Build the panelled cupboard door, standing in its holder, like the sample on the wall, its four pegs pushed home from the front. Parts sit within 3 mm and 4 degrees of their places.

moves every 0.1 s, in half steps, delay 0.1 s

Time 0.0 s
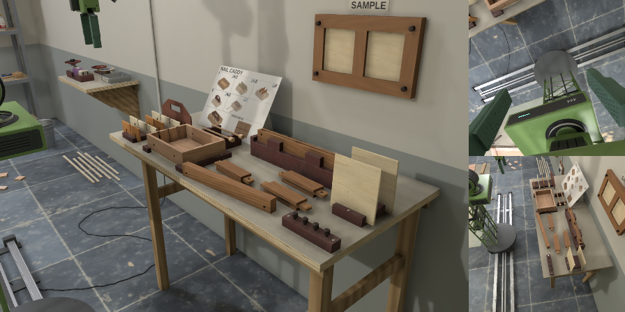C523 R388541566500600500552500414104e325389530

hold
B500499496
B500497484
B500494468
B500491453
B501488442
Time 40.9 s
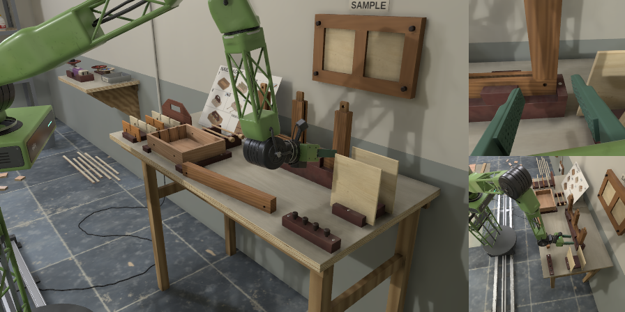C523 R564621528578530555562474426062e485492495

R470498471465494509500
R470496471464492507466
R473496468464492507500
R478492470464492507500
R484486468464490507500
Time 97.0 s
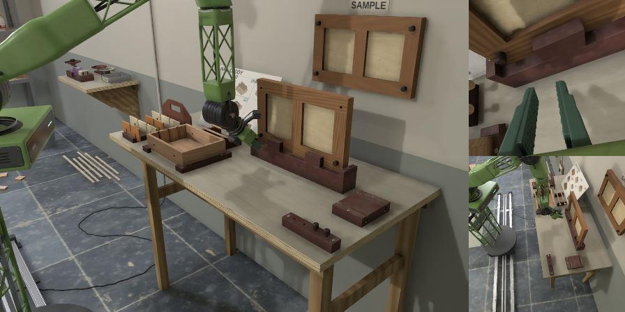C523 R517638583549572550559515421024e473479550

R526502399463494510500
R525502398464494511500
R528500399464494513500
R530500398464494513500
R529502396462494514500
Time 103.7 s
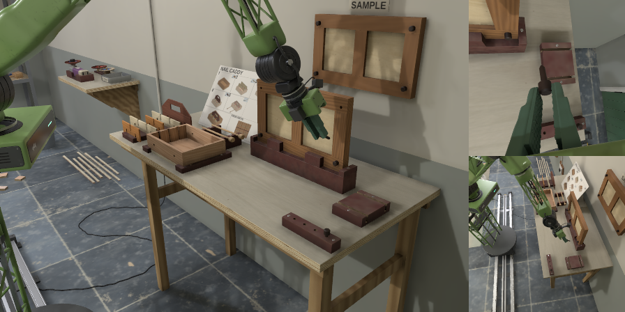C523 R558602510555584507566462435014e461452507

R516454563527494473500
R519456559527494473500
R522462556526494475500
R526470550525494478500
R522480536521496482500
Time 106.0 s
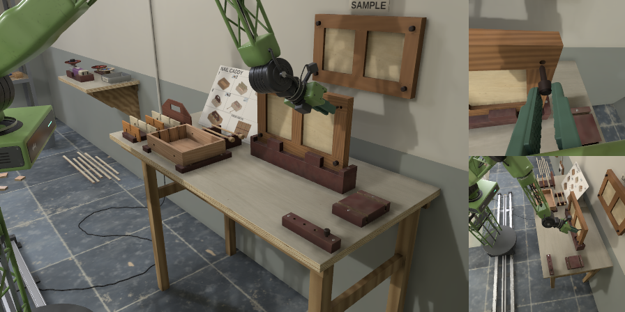C523 R570591531577553536558466426014e464456508

R516502513498502501500
R519502514497502503500
R517498514497500503500
R520498515496500506500
R523500518
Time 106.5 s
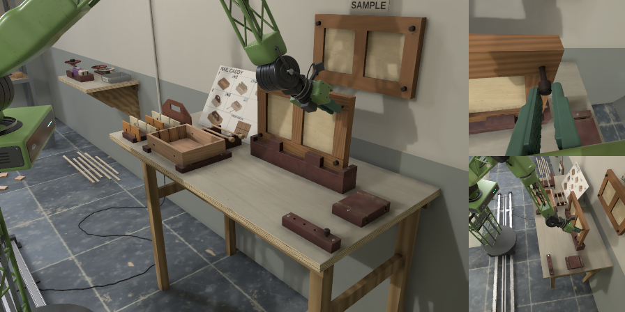C523 R574591534576555535559466427014e465458511

R522500521497500503500
R524500520
R524502520
R520500515
R514500512
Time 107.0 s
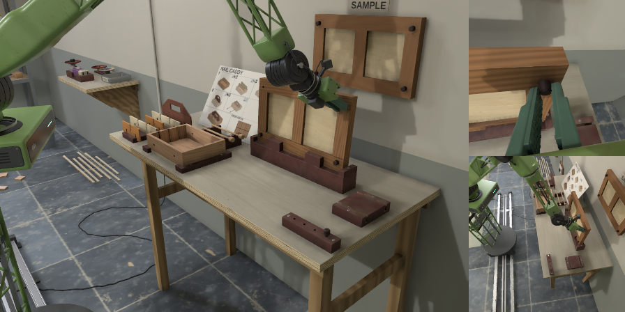C523 R580591539574558534559466427014e466459514

hold
hold
R505500502503500497500
R500500500
R491502493504500494500
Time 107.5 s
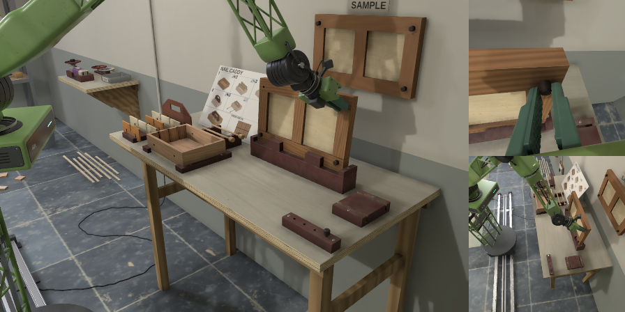C523 R580591539575557534559466427014e467460515

R484502487505500491500
R484502487
R487502490503498497500
hold
hold
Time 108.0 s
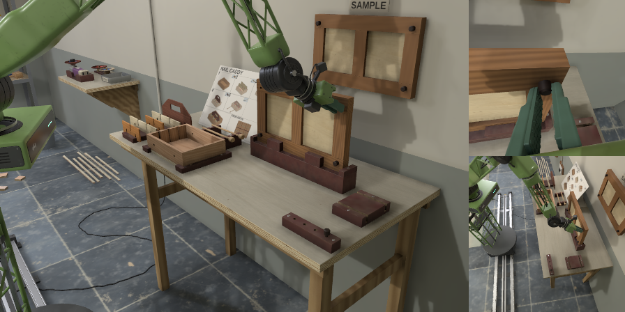C523 R576591536577552536558465426014e467460512

hold
hold
R500500500501500502510
hold
hold
hold
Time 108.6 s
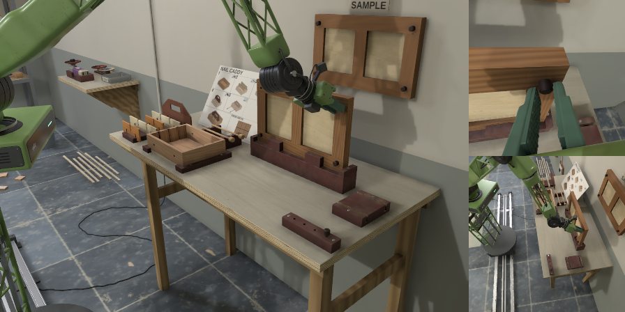C523 R576591536577552536558466426024e467460512

hold
hold
R492500492498500501500
R483502486
R471506473493500505500
R465514460485500511500
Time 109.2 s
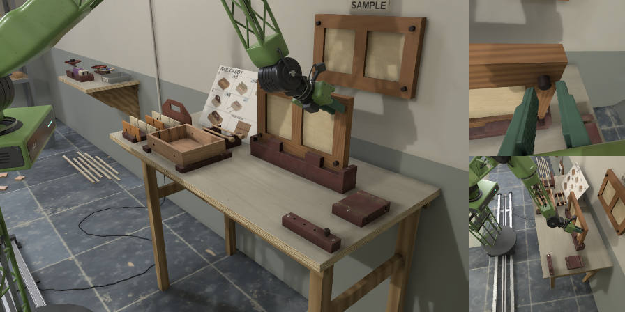C523 R575591535577553536558466426024e466459511

R468520451478502514500
R472530445473502518500
R476538440470500522500
R482540438471500523500
R486542436471500523500
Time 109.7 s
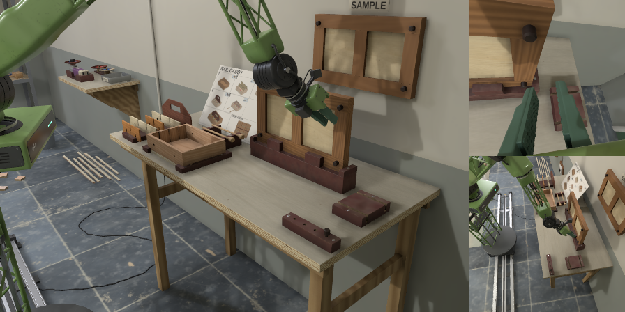C523 R567598522569569523563460434024e463455507

R486542438471500523500
R486540436471500523500
R486540436472500525500
R488542438472500525500
R488542438472500525500
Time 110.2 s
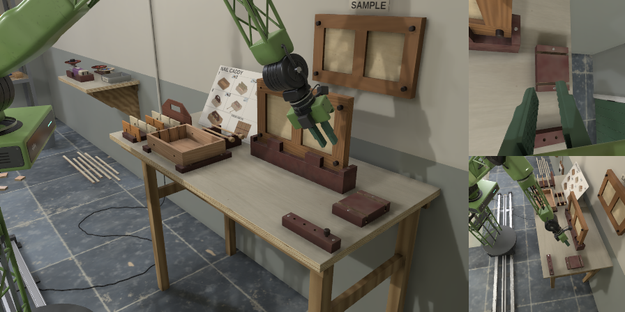C523 R563609505552586503572458445024e466458505

R487538436473498527500
R487538436474498526500
R486540436475500528500
R486538438475500528500
R486538438475500528500
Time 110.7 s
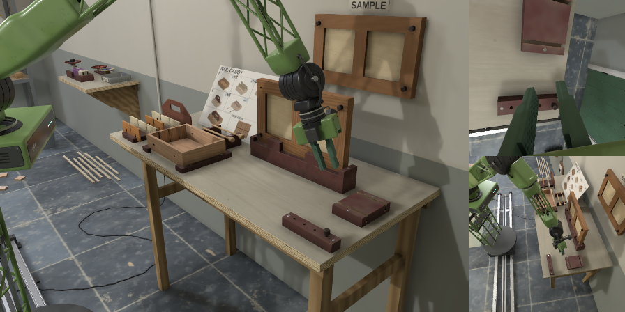C523 R559620487529594482582465455024e472467502

R486538438475500528500
R485538439478500529500
R485538439479500531500
R485538439479500531500
R486540443479502531500
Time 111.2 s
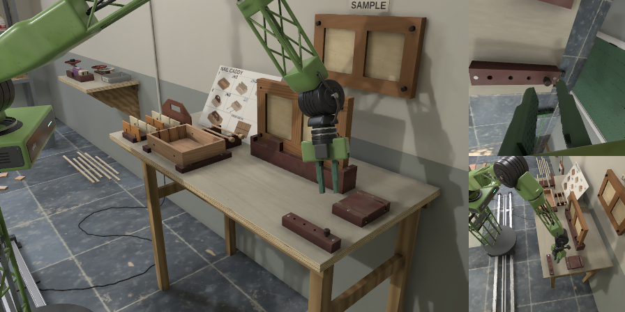C523 R555630471504592462590480462024e480481499

R485540450480502530500
R484538459483500527500
R488530472489500520500
R494520485493500514500
R498510494
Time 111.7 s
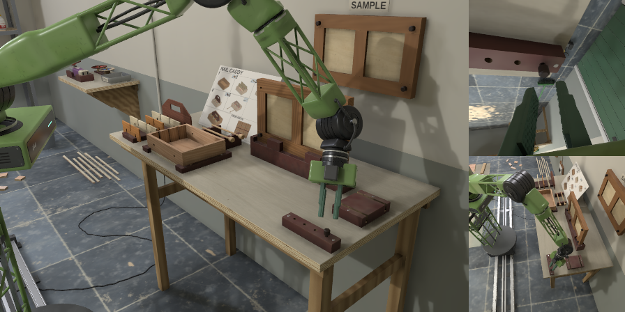C523 R551640459481584449593498463024e488499497

hold
hold
hold
R502506499498500501500
R500512496
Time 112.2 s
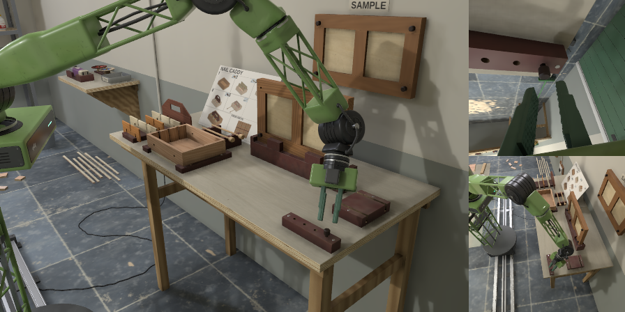C523 R551641458479582447593500463024e489501497

R498520496
R498520494
R498520494
R499518494
R500512496
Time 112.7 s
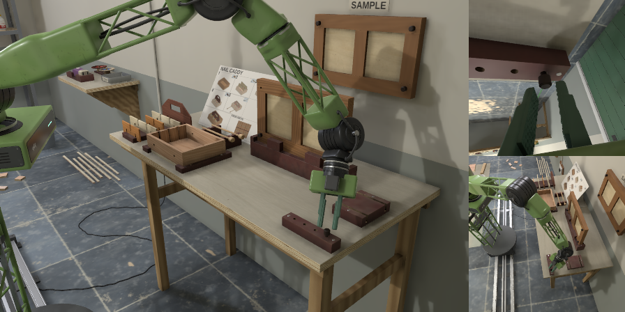C523 R550645457478582447593500463024e490505496

R499508498
hold
hold
R500500500500500500476
hold
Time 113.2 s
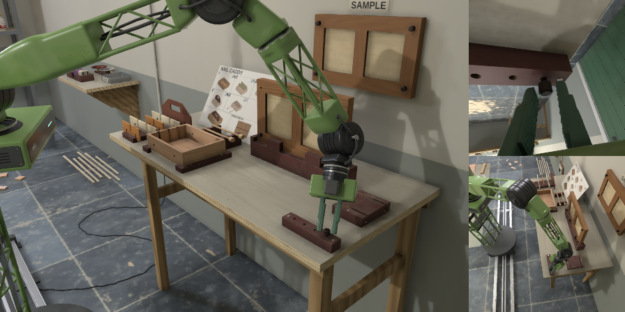C523 R550647456478582447593500463024e490506496

hold
hold
hold
hold
hold
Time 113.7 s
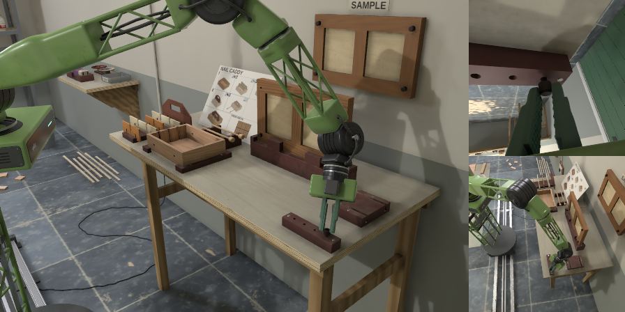C523 R550647456478582447593500463014e490506496

hold
R500492500
R500484500
R500468504503502497500
R497456514506502493500
R490446537510502487500
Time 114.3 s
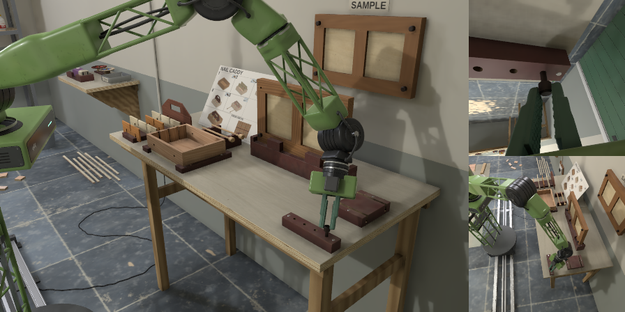C523 R550644457479582447593500462014e489503496

R483448562514502481500
R477454582518504477500
R471460595520504476500
R469464600522504475500
R469466605523504477500
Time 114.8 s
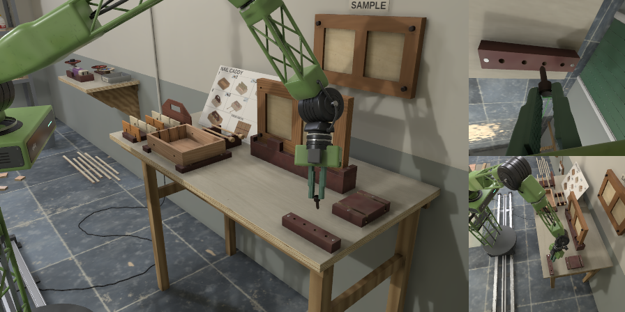C523 R545631474493591459591488459014e480481503

R468466603525504476500
R468466603525506476500
R468466603525506478500
R469468605526506480500
R469468605526506480500
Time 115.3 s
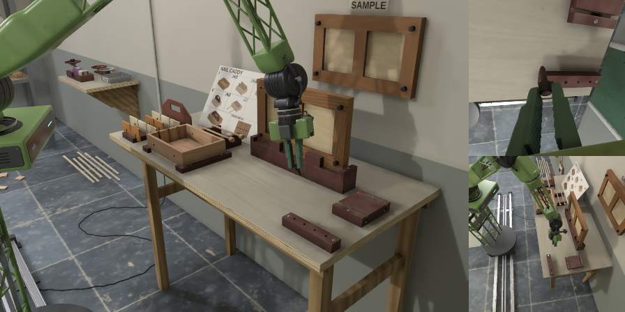C523 R537622501513597478585478452014e469462513

R469466605526508480500
R467466606526508480500
R469466605526506480500
R467466601527506482500
R469468599527506482500
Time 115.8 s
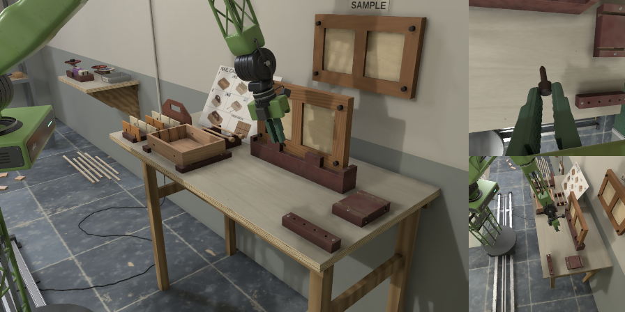C523 R529613530531595500577475441014e458449524

R469470599527506482500
R466470604528506484500
R467466606529506485500
R467462606530506485500
R469462605530504485500
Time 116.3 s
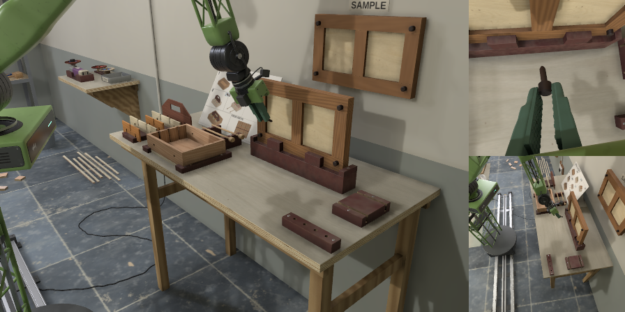C523 R521603557546587520569480431014e449441535

R469462605530504485500
R472460606530504485500
R472460606531502487500
R481464602531502487500
R490468594529502487500
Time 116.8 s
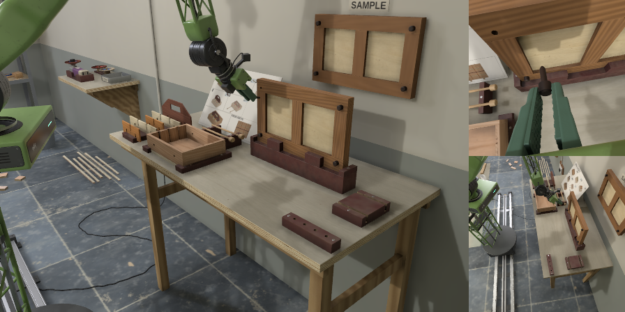C523 R512593585558571540564491424014e441438548

R500478572524502490500
R506486545516502491500
R507494521508500494500
R503498507504500498500
R500498500
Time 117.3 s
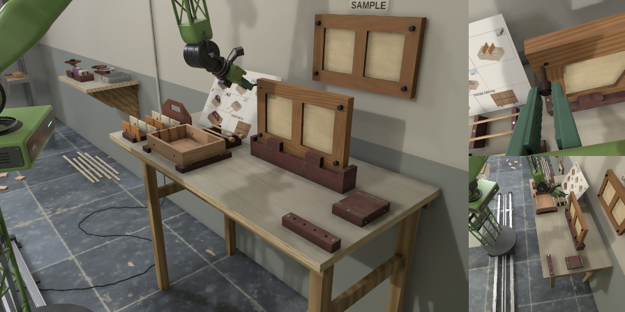C523 R512588601564558551562499422014e441440556

hold
hold
R502504499
R504508498501500497500
R508514499503500497500
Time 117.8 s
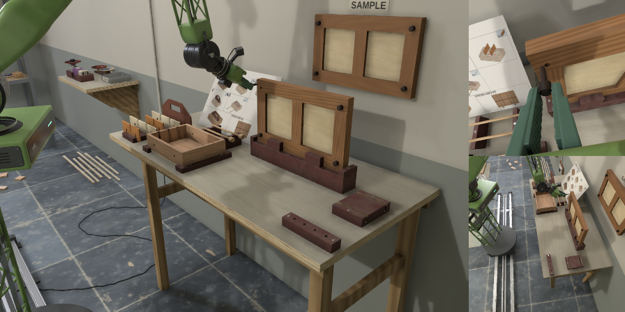C523 R512587602564557551562500422014e441440556

R511520500505500496500
R512516503
R514510507501500497500
R516502511
R516502513498500501500
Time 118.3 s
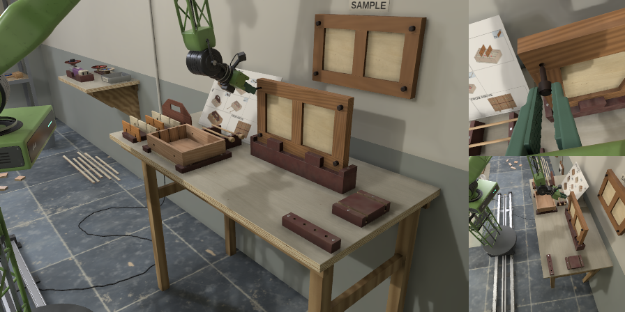C523 R515591602566554552562500422014e445445557

R517500514495500504500
R519498514494500507500
R522500516496500506500
R523500518
R524500520
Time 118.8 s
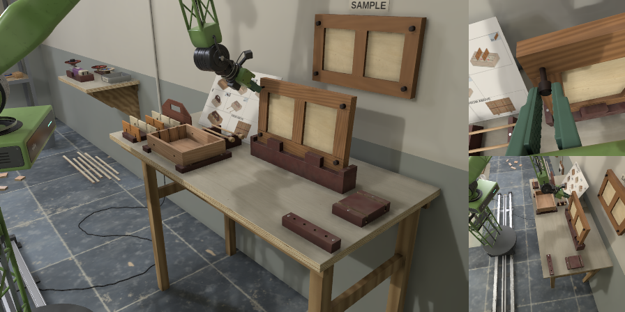C523 R520591606564558551562500422014e444445559

R526500519
R521500517500500500500
R516500513
hold
hold
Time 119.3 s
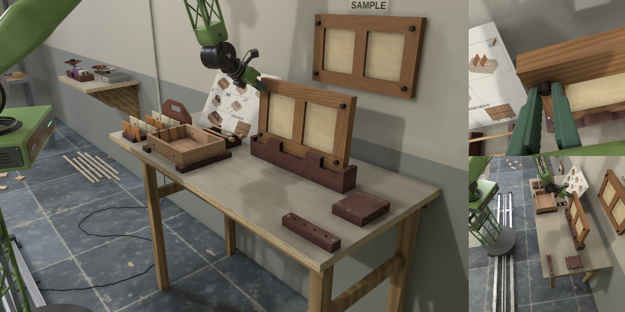C523 R524591609563559550562500422014e445446561

R506500504
R503500501503500497500
R493502494504500494500
R486502488506500493500
R484504487504500494500
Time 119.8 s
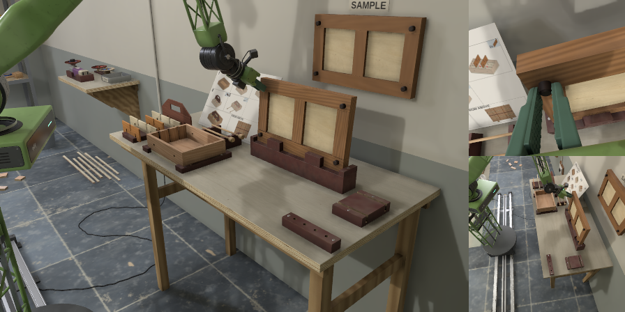C523 R523591609564557551562500421014e445446560

R486502488503500497500
hold
R497502497
R499500498500500500500
hold
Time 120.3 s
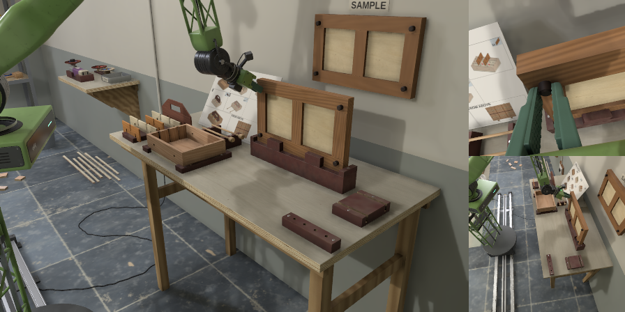C523 R521591607566554552562500422014e446447560

R499500498500500500510
hold
R500500500
hold
hold
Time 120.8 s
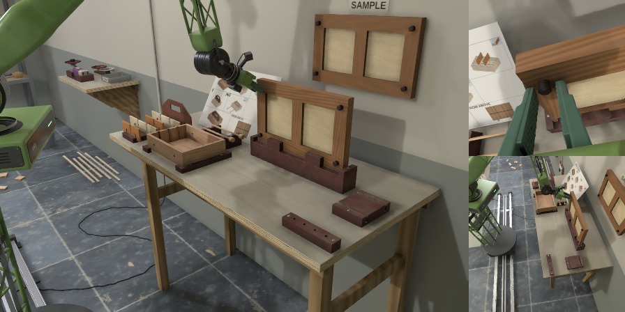C523 R521591606566554552562500422024e446447560

R493500494
R483498486500500500540
R463488470500500500540
R446478456500500500540
R435466450500500500540
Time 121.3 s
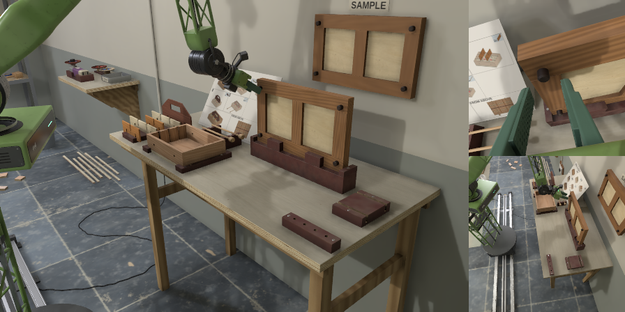C523 R515590602566554552562500422043e445445558

R434460448500500500540
R447466458500500500540
R463478470
R481490486
hold
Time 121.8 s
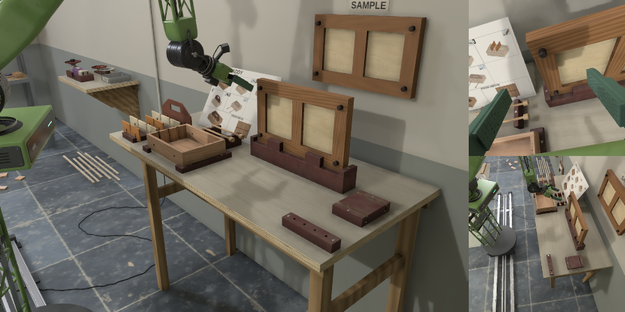C523 R501582591566554552562500421104e437435550

hold
hold
hold
hold
hold
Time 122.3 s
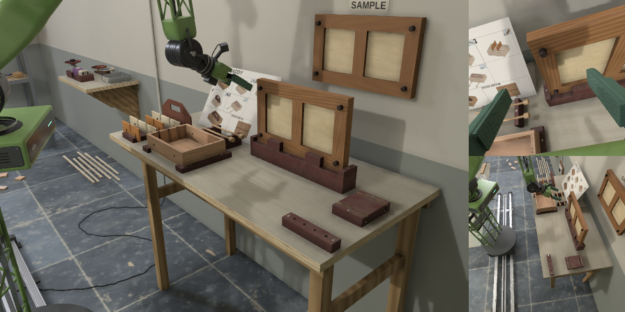C523 R501581591566554552562500422104e437434550

hold
hold
hold
hold
hold
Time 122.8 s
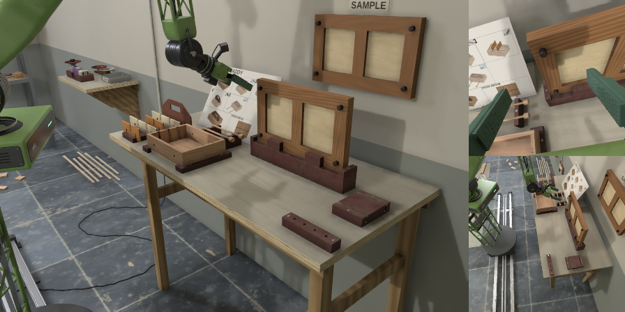C523 R501581591566554552562500422104e437434550

hold
hold
hold
hold
hold
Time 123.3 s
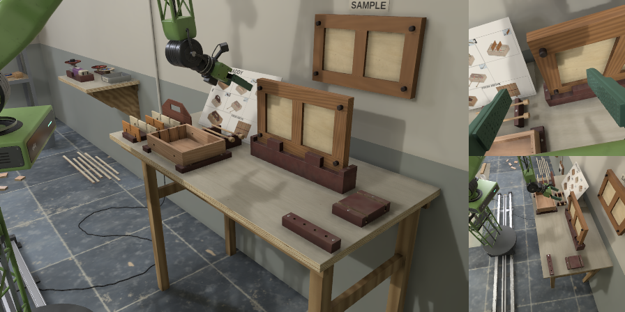C523 R501581591566554552562500422104e437434550

done
